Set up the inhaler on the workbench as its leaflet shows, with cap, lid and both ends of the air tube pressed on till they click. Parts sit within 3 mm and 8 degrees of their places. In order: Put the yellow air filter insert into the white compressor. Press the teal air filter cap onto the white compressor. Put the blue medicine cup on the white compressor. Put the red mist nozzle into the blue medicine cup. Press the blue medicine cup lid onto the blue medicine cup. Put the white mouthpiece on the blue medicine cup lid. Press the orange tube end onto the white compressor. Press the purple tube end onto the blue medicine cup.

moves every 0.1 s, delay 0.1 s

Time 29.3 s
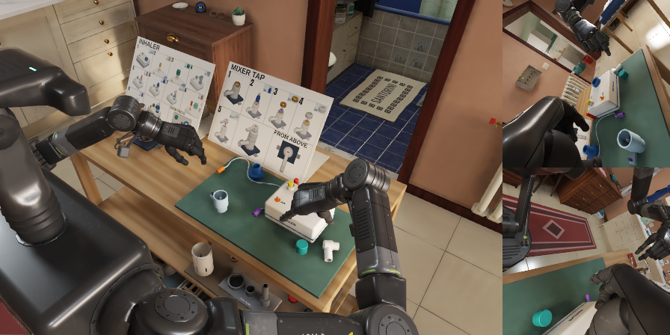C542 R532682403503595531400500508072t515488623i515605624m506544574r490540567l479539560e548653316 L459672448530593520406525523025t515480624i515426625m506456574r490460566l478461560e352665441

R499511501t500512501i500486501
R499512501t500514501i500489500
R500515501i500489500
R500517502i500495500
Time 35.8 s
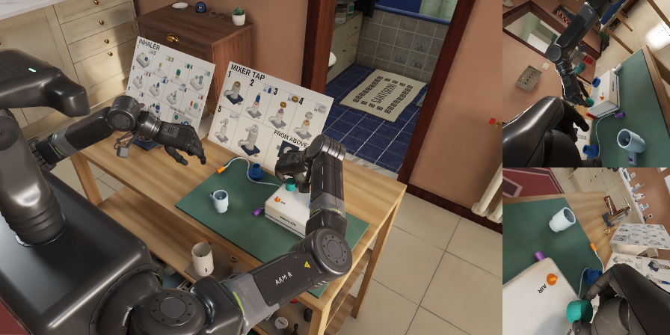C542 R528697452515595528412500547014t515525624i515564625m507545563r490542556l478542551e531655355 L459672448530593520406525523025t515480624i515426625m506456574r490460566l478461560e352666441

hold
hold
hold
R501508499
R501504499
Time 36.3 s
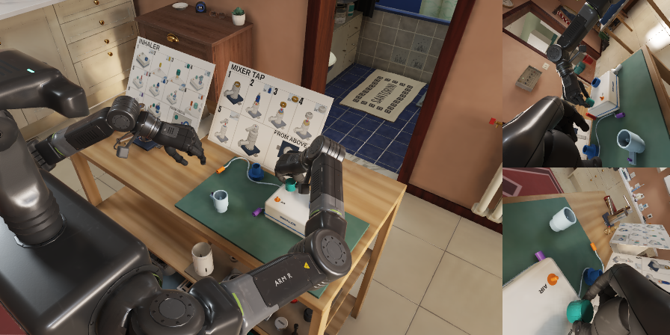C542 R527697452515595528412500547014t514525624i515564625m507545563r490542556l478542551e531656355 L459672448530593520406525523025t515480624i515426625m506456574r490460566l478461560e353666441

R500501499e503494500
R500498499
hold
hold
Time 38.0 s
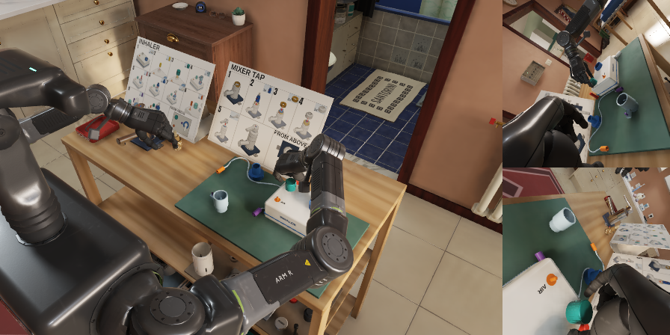C542 R527697452514595527412500547037t515511625i515581626m507544568r490541562l478540554e531655355 L436672467530593520406525523034t515487624i515420625m506456574r490460566l478461560e332653434

R495487496m500499505r500500502l501499503
R487477494501499500500r500500502
R471483492501497500500l500500502 L500501498
R455497492501495500500r500500501
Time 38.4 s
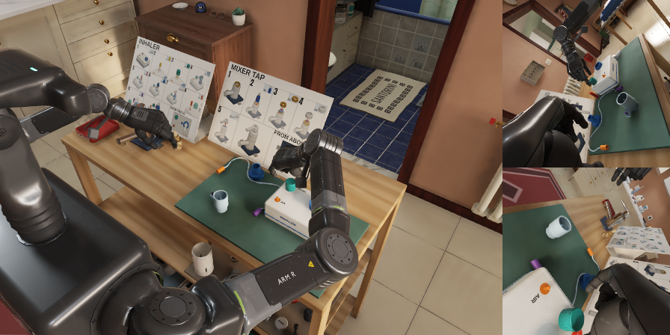C542 R524690451514595528411500546045t515505625i515587626m507543574r490541565l479539558e533653354 L436672467530593520406525523034t515487624i515420625m506456574r490460566l478461560e331652434

R447505492501494499500
R447506493501494499500
R448506493501494500500l500501501
R448506492501494500500e493504506
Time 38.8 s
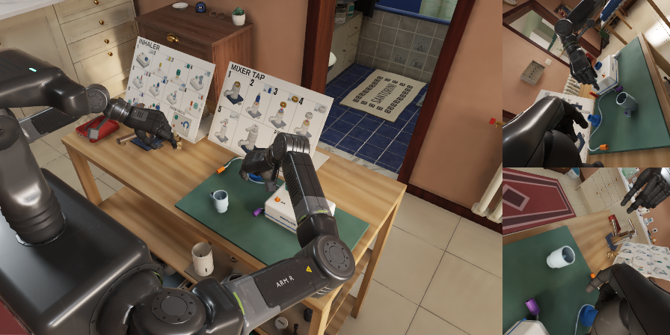C542 R501692449513594530408501538045t515505625i515588626m507543574r490541565l479538559e532658353 L435672467530593520406525523034t515487624i515420625m506456574r490460566l478461560e331652434

R448505492501494500500
R449506493501494500500
R461511495501495500500
R474513497
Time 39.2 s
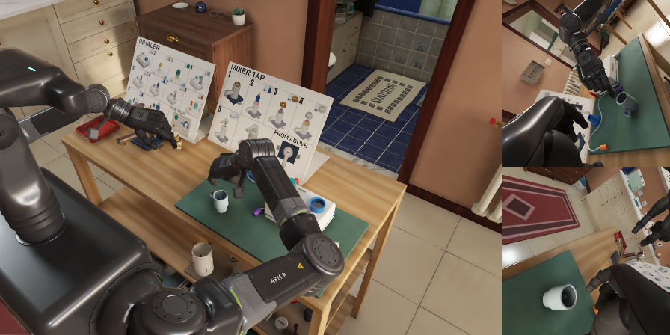C542 R479694446511594532405501530045t515505625i515588626m507543574r490541565l478539560e528660355 L435672467530593520406525523034t515487624i515420625m506456574r490460566l478461560e331652434

R489509499501499501500
hold
R501501499
hold
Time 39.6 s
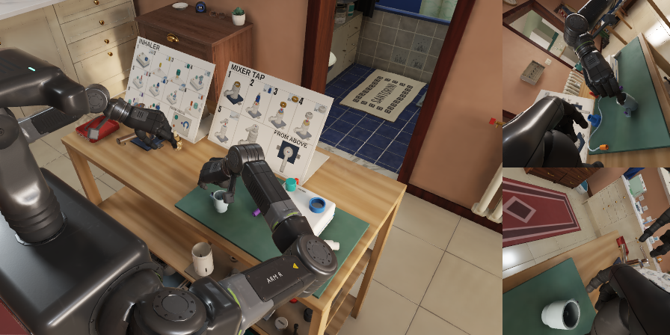C542 R474697446510594534404500529045t515505625i515588626m507543574r490541565l478539560e526663356 L435672467530593520406525523034t515487624i515420625m506456574r490460566l478461560e331652434

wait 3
R501500498 L501500498
hold
hold
L500501498
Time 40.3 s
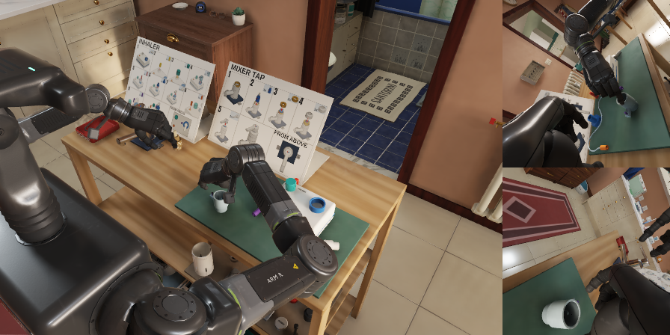C542 R475697446510594534404500529045t515505625i515588626m507543574r490541565l478539560e526663356 L436672467530593520406525523034t515487624i515420625m506456574r490460566l478461560e331652434

hold
R500505500t500503500i500496500
R501513502
R501518502t500503500i500496500
R501518502t500503500i500495500
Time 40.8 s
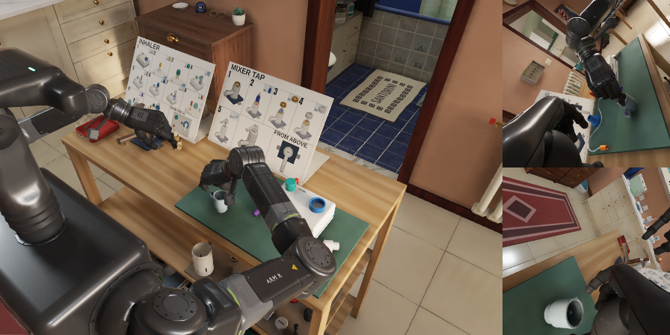C542 R475700447510594533404500529041t515508625i515584626m507543574r490541565l478539560e525664356 L436672466530593520406525523034t515487624i515420625m506456574r490460566l478461560e331652434

R501514501t500503500i500495500
R500510501t500503500i500495500
R500507500t500503500i500495500
R500504499t500503500i500495500
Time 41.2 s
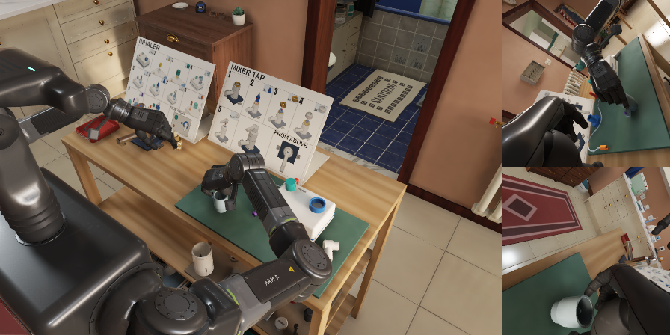C542 R475705448510594534404500529035t515511625i515579626m507543574r490541565l478539560e523667356 L436672466530593520406525523034t515487624i515420625m506456574r490460566l478461560e331652434

Rt500504500i500495500
Rt500504500i500495500
Rt500504500i500494500
Rt500505500i500494500
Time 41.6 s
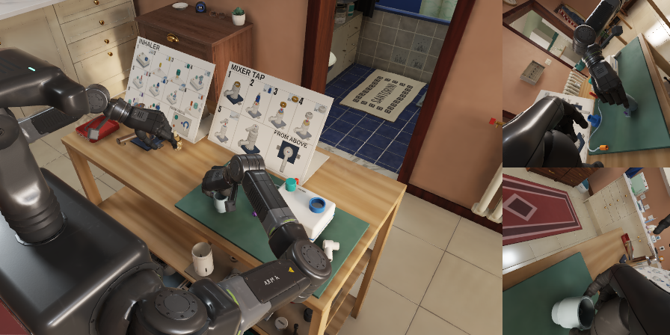C542 R475706448510594534404500529027t515515625i515572626m507543574r490541565l478539560e523667356 L436672466530593520406525523034t515487624i515420625m506456574r490460566l478461560e331652434

R503493498t500502500i500498500
R507479498500499500500t501510499i501491498m500500499r500500499l501500499
R519469496t501518496i502483495m500500497r500500497l501500497
R534469492500498500500t502523495i503479493
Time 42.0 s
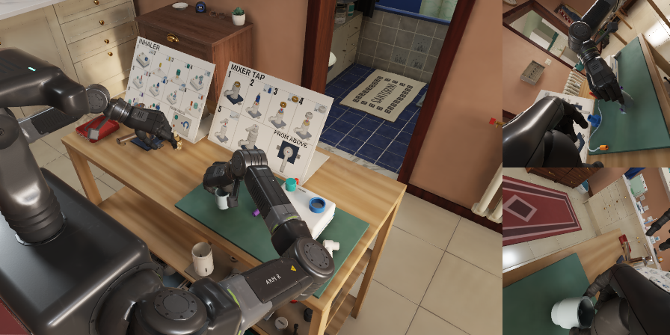C542 R477700448509594534404500528025t515517625i515570626m507543573r490541565l479539559e524665356 L436672466530593520406525523034t515487624i515420625m506456574r490460566l478461560e331652434

R544472489500497500500m500500497r500500497l501500497
R547473488500497500500t501524495i503478493m500500497r500500497
R547474488499497500500m500500497l500500498e518479489
R547475489499497500500m500500497r500500497l500500498e516478491
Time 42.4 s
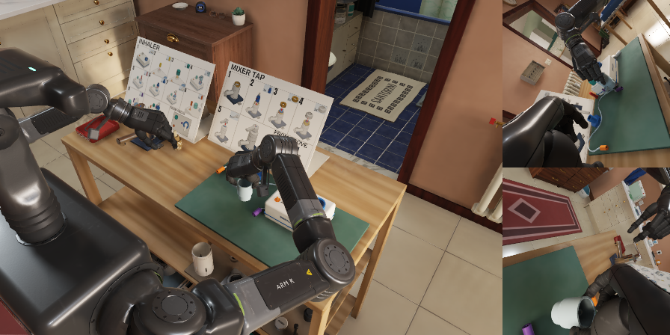C542 R495688443508594534403500524024t515517624i515569625m507544569r490541561l479539556e532659351 L436672466530593520406525523034t515487624i515420625m506456574r490460566l478461560e331652434

R549479489500497500500
R550486488500497500500t502524495m500500497r500501497l500501498
R553491488500497500500
R553496488500497500500m500500497l500501498
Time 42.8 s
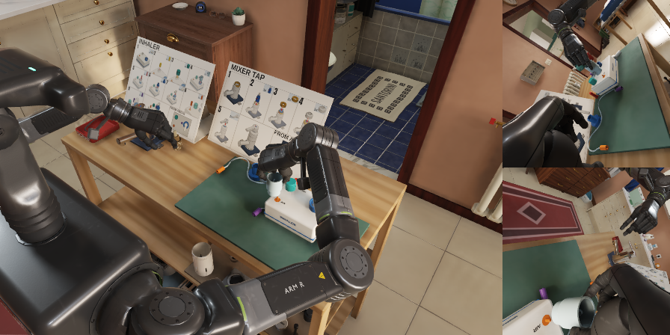C542 R517680439506594534402500520024t514517624i515569625m507544566r490541558l479540553e538652346 L436672466530593520406525523034t515487624i515420625m506456574r490460566l478461560e331652434

R553499487500497499500m500501498r499501499
R553501487500497499500
R545505489
R530510493500498500500m500501499r500501499l500501499
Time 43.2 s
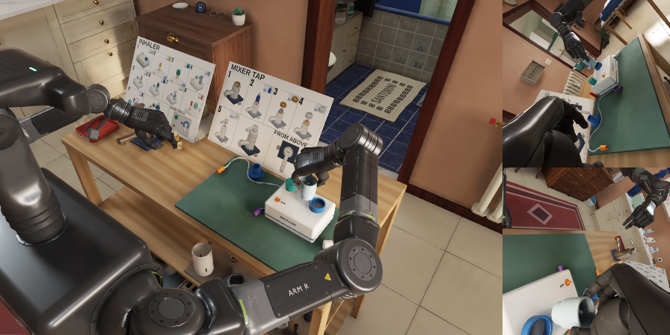C542 R539679434505594535401500515024t514517624i515569625m507544563r490542557l478541552e541649345 L436672466530593520406525523034t515487624i515420625m506456574r490460566l478461560e331652434

R515511496
R505507498
hold
hold
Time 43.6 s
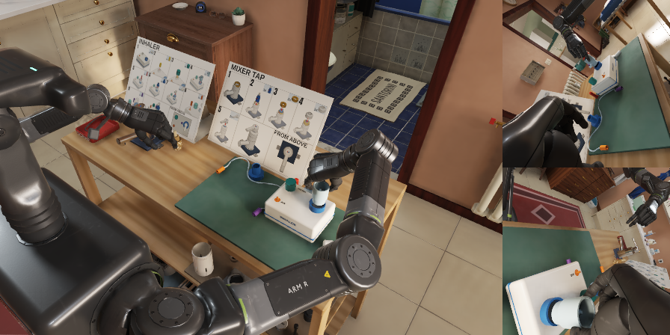C542 R545682432504594535401499514025t514517624i515569625m507545562r490543556l478542551e540648346 L436672467530593520406525523034t515487624i515420625m506456574r490460566l478461560e331652434

hold
R499503498500501499500
R498504498500502499500
R498505499500502500500
